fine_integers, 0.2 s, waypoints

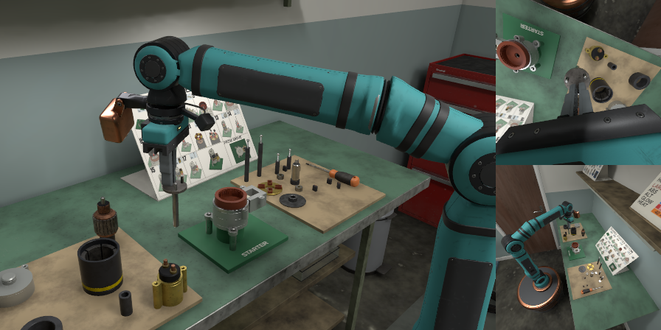R 582 198 245, 0 1 -100, -39 92 1, 5. Base. Camera 8 739 654, 52 -73 -44, -80 -59 4
58209,19801,24493,-6186,30779,113,504,0,0,0

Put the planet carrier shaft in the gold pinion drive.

58416,4461,26786,-6188,30777,6,0,-42,-44,2
